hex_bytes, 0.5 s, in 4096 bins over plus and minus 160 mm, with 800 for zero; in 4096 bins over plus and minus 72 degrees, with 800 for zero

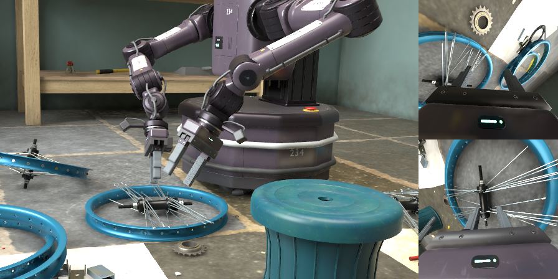R -132 366 1390, 6 86 -50, -24 50 83, 38. L -57 305 1180, -48 84 -23, -50 -49 -71, 75. Camera 456, 1 18 98, 100 -4 0

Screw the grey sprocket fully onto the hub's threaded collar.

7BC7588DA800800800A69B1184F91674F7843AB514
